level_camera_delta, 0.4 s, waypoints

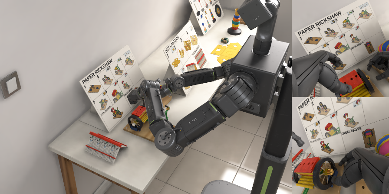R 12 1144 1428, -38 45 -81, -82 24 52, 18, tips 13 18 104, 13 61 105, 5 37 62, -8 34 56, -18 33 49. L -38 1053 1348, 14 95 26, 86 2 -50, 58, tips 12 -4 105, 20 -74 106, 6 -74 105, -8 -33 54, -18 -32 48. Base. Camera 1984, 0 60 80, 100 0 0

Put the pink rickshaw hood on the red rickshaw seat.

R500500500500500500499t500500500i500500500m500500500r500500500l500500500 L500494500500500500505t500504500i500494499m499497500r500500502l500499502 B500500500
